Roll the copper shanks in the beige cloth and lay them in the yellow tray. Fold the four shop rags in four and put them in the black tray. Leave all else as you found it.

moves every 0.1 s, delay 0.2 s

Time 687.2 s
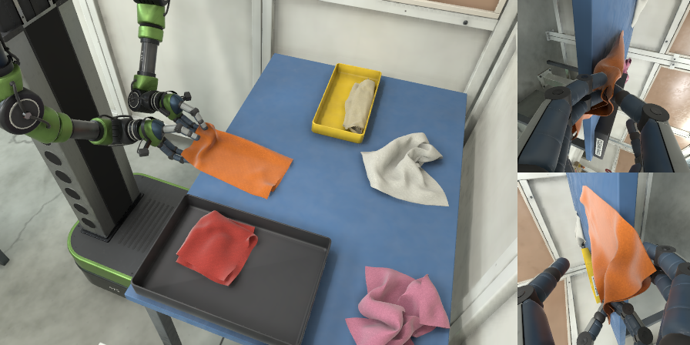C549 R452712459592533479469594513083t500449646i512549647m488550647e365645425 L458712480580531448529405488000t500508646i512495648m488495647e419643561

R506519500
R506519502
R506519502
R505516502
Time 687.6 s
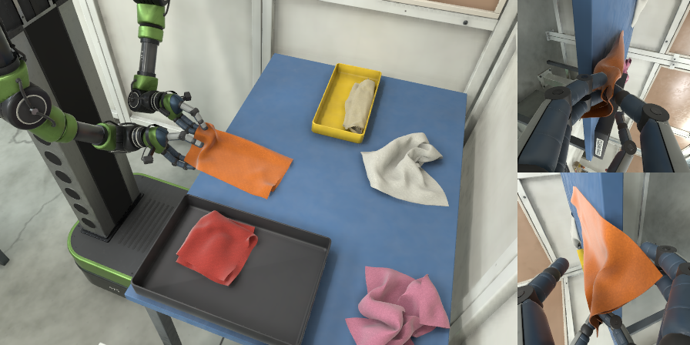C549 R454718458592533480469594513084t500449646i512550646m488550647e368645430 L458712480580531448529405488000t500508646i512495648m488495647e419643561

R504512501
R502508501500500501500
hold
hold
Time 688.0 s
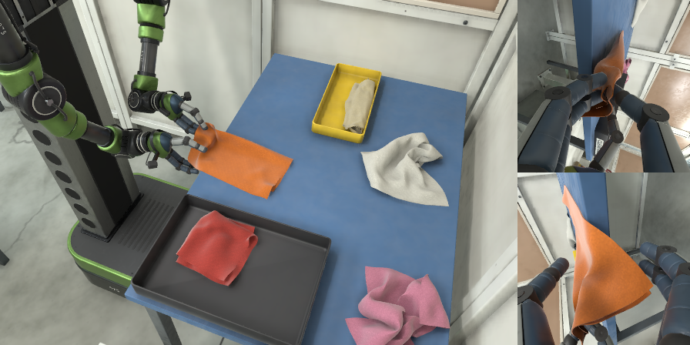C549 R456723458592533481469594513084t500449646i512550646m488550647e373646438 L458712480580531448529405488000t500508646i512495648m488495647e419643561

hold
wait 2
R500496501
R501492502
R502486502
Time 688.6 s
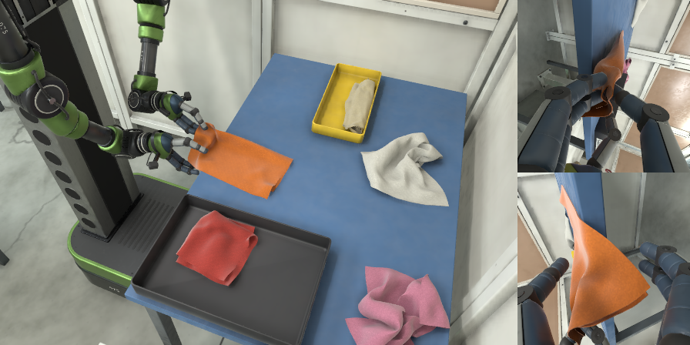C549 R456724459592534481468594513084t500449646i512550646m488550647e374646439 L458712480580531448529405488000t500508646i512495648m488495647e419643561

R502482503
R502478503
R500477502
R498477501
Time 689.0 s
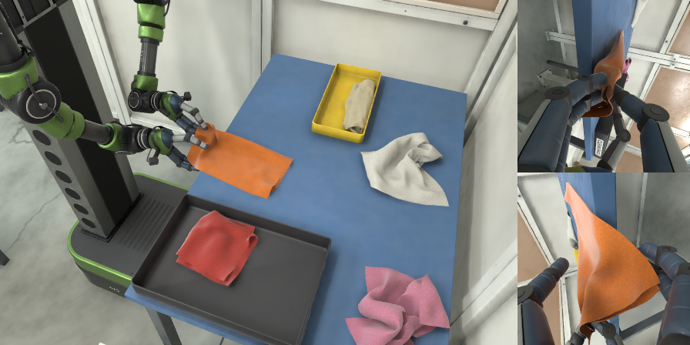C549 R457720459592534480468594513084t500449646i512550646m488550647e371646435 L458712480580531448529405488000t500508646i512495648m488495647e419643561

R496478499
R493479498
R490481496
R490485495500500499500
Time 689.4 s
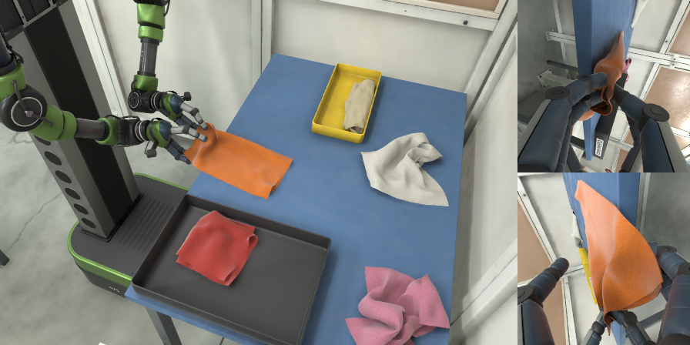C549 R456712460592534480468594513084t500449646i512550646m488550647e366645428 L458712480580531448529405488000t500508646i512495648m488495647e419643561

R491488495
hold
hold
hold
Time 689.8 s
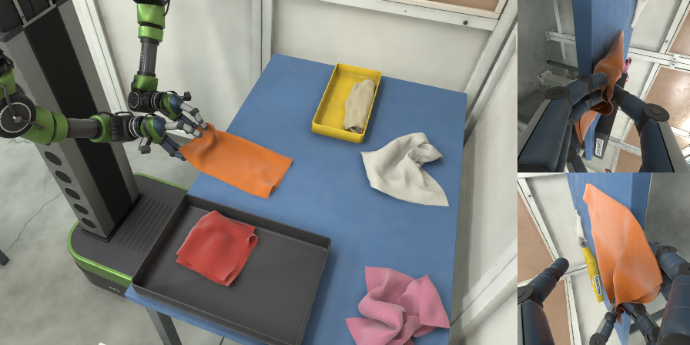C549 R453707458592534480468594513084t500449646i512550646m488550647e362644422 L458712480580531448529405488000t500508646i512495648m488495647e419643561

hold
R498500501t500504500i500496500m500496500
R497501501499501500500t500505500i500495500m500495500
R497503502499502500500i500495500m500495500
R497503502499503499500t500505500i500495500m500495500
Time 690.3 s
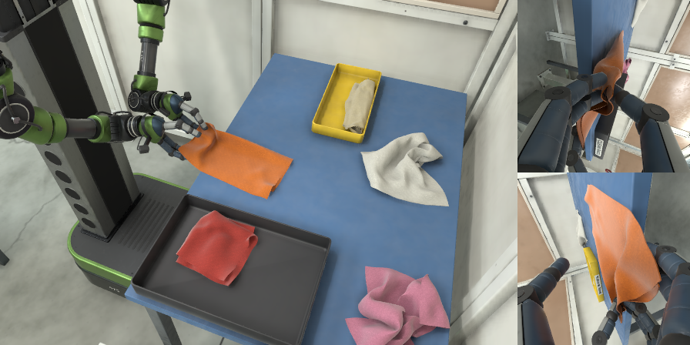C549 R453707458592534480468594513081t500450646i512548646m488548646e362644421 L458712480580531448529405488000t500508646i512495648m488495647e419643561

R497503502499503499500t500505500i500495500m500495500
R497503501499503500500t500505500i500495500m500495500
R497503501499503500500t500505500i500495500m500495500
R497503502499503500500t500505500i500495500m500495500
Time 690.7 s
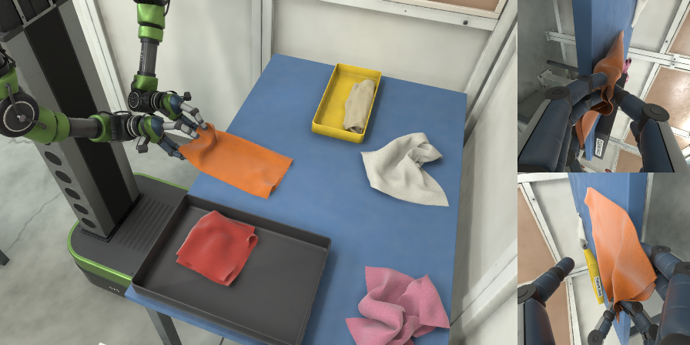C549 R452708459592533477469594513069t500456646i512543646m488543646e363644423 L458712480580531448529405488000t500508646i512495648m488495647e419643561

R496503502499503500500t500505500i500495500m500495500
R496503502499503500500t500505500i500495500m500495500
R497503502499503500500t500505500i500495500m500495500
R497503502t500505500i500495500m500495500
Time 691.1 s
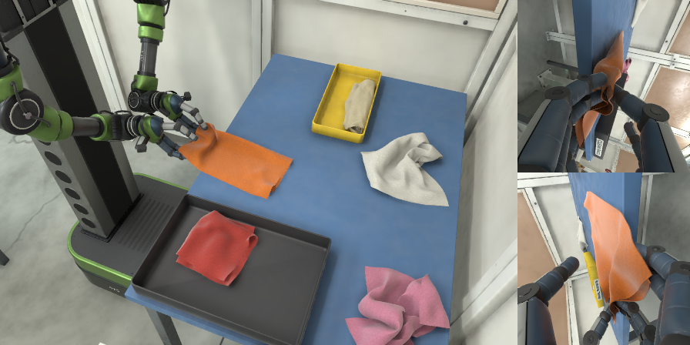C549 R451709459591533474470594513058t500462646i512537646m488537647e365645425 L458712480580531448529405488000t500508646i512495648m488495647e419643561

R497503502499502500500t500505500i500495500m500495500
R497503501499503499500t500505500i500495500m500495500
R497503501498503499500t500505500i500495500m500495500
R497503502t500506500i500495500m500495500
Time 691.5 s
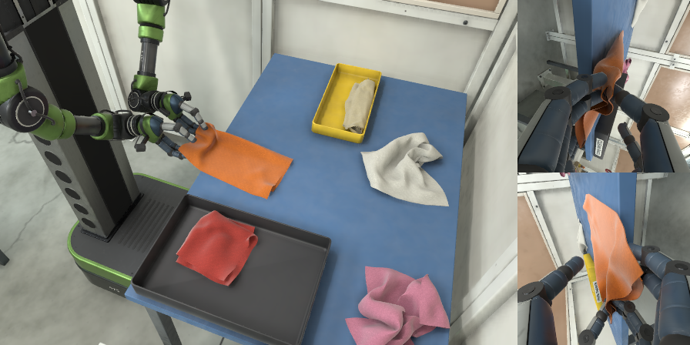C549 R450710460590532471470595512046t500468646i512531647m488532647e367645427 L458712480580531448529405488000t500508646i512495648m488495647e419643561

R496503502499503500500t500506500i500495500m500495500
R496503502499503500500t500506500i500495500m500495500
R497503501t500506500i500495500m500495500
R498503501499502500500t500506500i500495500m500495500
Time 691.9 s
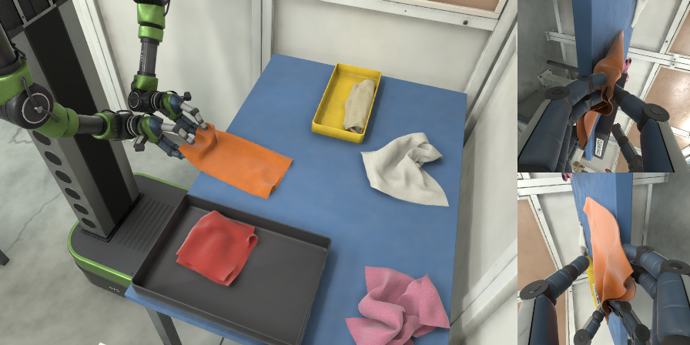C549 R449711460589531468471595512034t500475646i512526647m488526647e369645430 L458712480580531448529405488000t500508646i512495648m488495647e419643561

R498504501t500506500i500495500m500495500
R498504501t500506500i500495500m500495500
R498504501t500506500i500495500m500495500
R498503501t500506500i500495500m500495500
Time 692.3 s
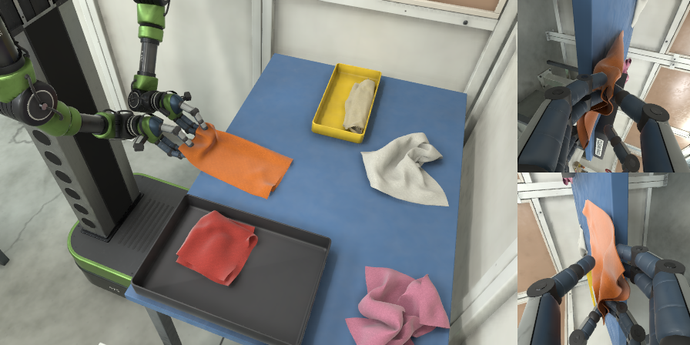C549 R449712460589531466472595512021t500482646i512520647m488520647e370646432 L458712480580531448529405488000t500508646i512495648m488495647e419643561

R498503500t500506500i500495500m500495500
R498503500t500506500i500495500m500495500
R499504500t500506500i500495500m500495500
R499504500t500506500i500495500m500495500
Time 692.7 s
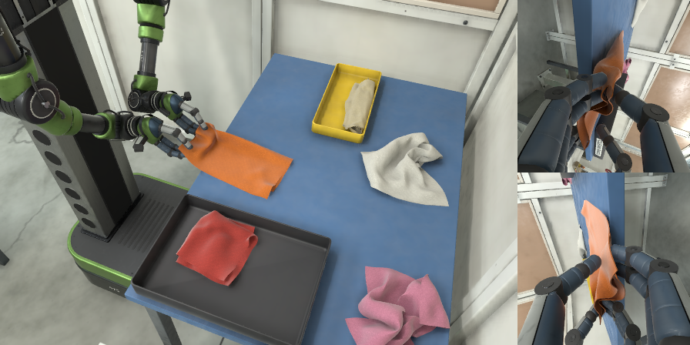C549 R448714461589531466472595512008t500489646i512514647m488514647e371646434 L458712480580531448529405488000t500508646i512495648m488495647e419643561

R499504501t500506500i500495500m500495500
R498503501i500494500m500494500
R498503501t500503499i500493499m500493499
R498503500i500491498m500492498
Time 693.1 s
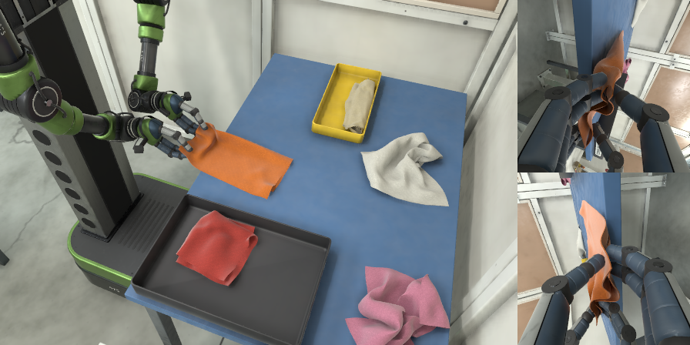C549 R448715461589531466472595511000t500494647i512511648m488511648e371646435 L458712480580531448529405488000t500508646i512495648m488495647e419643561

Ri500496498m500491498
hold
Rt500509496i500493497m500495497
Rt500517491i500486494m500489494
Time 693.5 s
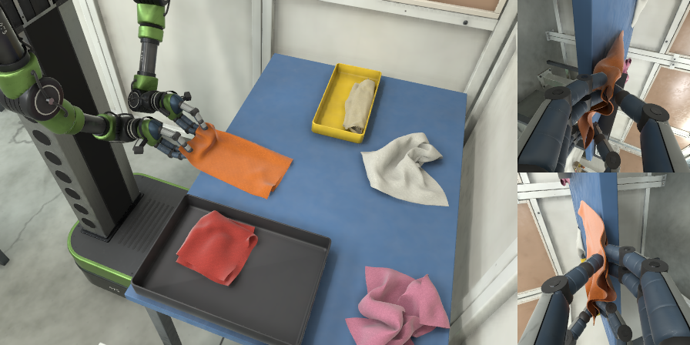C549 R447716461589531466472595512000t500492648i512509648m488507648e372646437 L458712480580531448529405488000t500508646i512495648m488495647e419643561

Rt500524487i500482492m500484491
Rt500525485i500482491m500481490
hold
hold
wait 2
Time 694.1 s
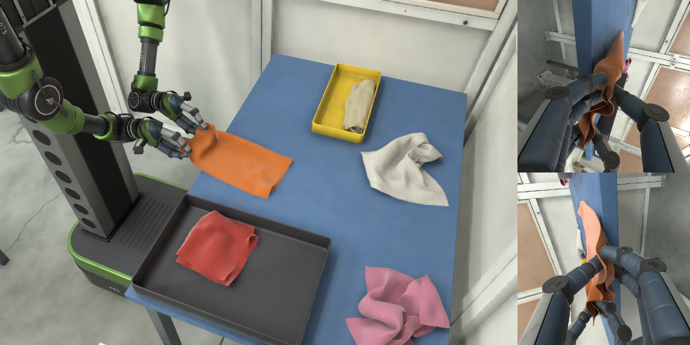C549 R447716461589531466472595512000t500495646i512505646m488506647e372646437 L458712480580531448529405488000t500508646i512495648m488495647e419643561

hold
hold
hold
hold
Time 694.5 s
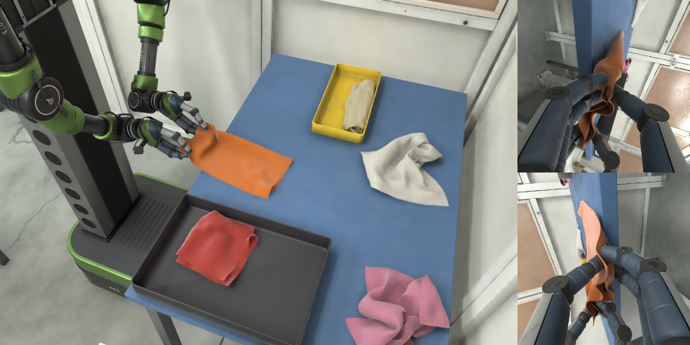C549 R447716461589531466472595512000t500495646i512505646m488506647e372646437 L458712480580531448529405488000t500508646i512495648m488495647e419643561

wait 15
R501496498502499502500 L502496498501499502500
R503491495503498504500 L504491496502499504500
R506484490505496506500 L507484494504499508500
R508478487506494508500 L509479493505499511500
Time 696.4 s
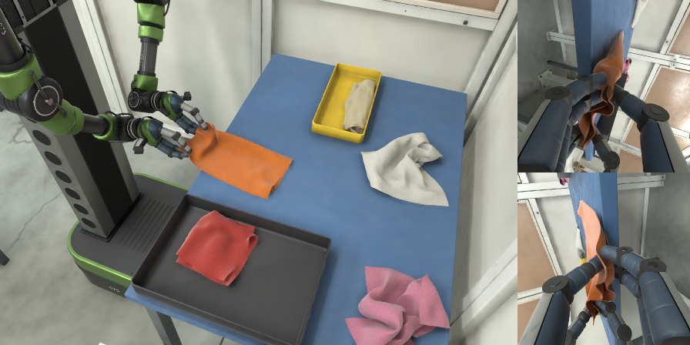C549 R448716461588532466470595512000t500495646i512505646m488506647e372646436 L458712480580532449530405488000t500508646i512495648m488495647e419643562

R509473485508493509500 L510475492506499512500
R510471485508492510500 L511473491506499513500
R510470485509492510500 L512472491506499513500
R511470484508492510500 L512471490506498512500
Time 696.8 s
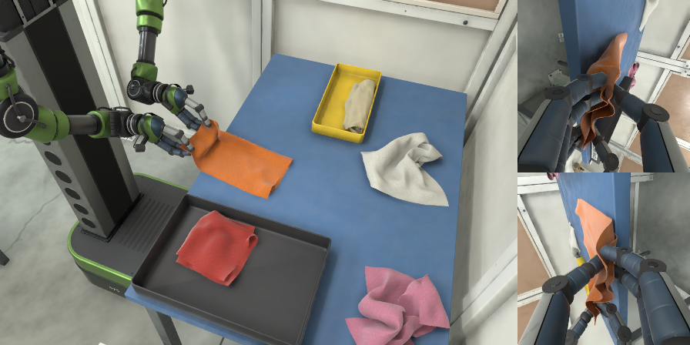C549 R451709457587543474461590517000t500495646i512505646m488506647e363644422 L461706478576544452541410483000t500508646i512495648m488495647e417640570

R511469484508493509500 L513469489505499511500
R512467484508494509500 L513468488504499510500
R512466484507495508500 L514466487504500509500
R513464484507496508500 L514465487504500509500
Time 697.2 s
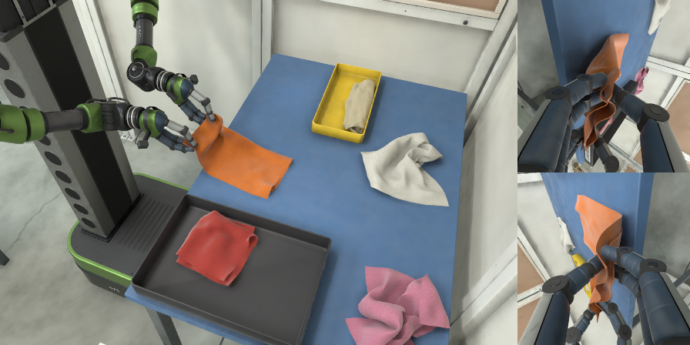C549 R454700452582555486449583521000t500495646i512505646m488506647e349640412 L466697474570558457554419478000t500508646i512496648m488495647e412637577

R514464484506497508500 L515464486504500509500
R515463484506498508500 L515463486504500509500
R516463484506498508500 L515463486504499508500
R515462484506498508500 L515464486504499508500
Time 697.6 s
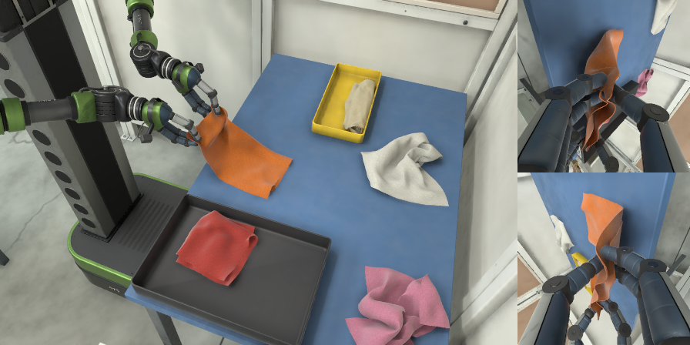C549 R459689447577564494440576525000t500495646i512505646m488506647e336636415 L470686470563567460562426474000t500508646i512496648m488495647e406637577

R515463484506498507500 L515465486504499508500
R515463485506498507500 L515466486503500508500
R515464485505498507500 L514467487504500508500
R515465486505498507500 L514468487504500508500
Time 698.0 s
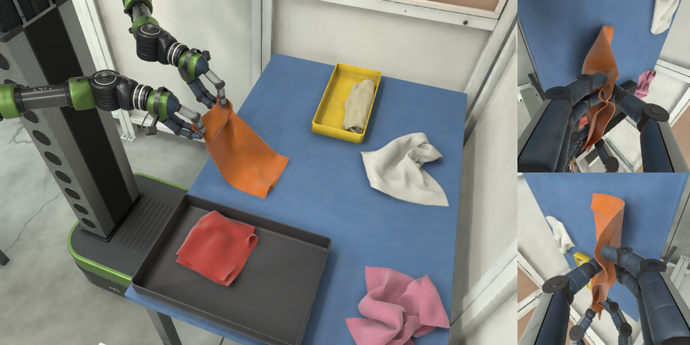C549 R463678442570571500432567529000t500495646i512505646m488506647e330635424 L475675465557574464569434472000t500508646i512496648m488495647e403639572

R515466485505498507500 L514468486504500508500
R516465485505497507500 L515468485504500508500
R516465484505497507500 L516467484504500508500
R517465484505497507500 L517467483504500508500
